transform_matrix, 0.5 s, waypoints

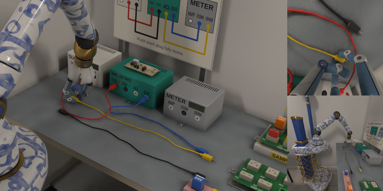R 540 133 14, 0 17 -99, -1 99 17, 27, tips 0 27 108, 17 9 147, -16 9 147. Base. Camera -469 -754 863, 72 45 -53, 55 -83 6
matrix: -1.000 -0.010 -0.001 0.540 -0.010 0.986 0.165 0.133 -0.001 0.165 -0.986 0.014; gripper: 0.027; thumb: 0.000 0.027 0.108; index: 0.017 0.009 0.147; middle: -0.016 0.009 0.147
base: 0.000 0.000 0.000

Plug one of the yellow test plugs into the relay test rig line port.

gripper: 0.003; index: -0.006 0.000 0.133; middle: 0.006 -0.001 0.132
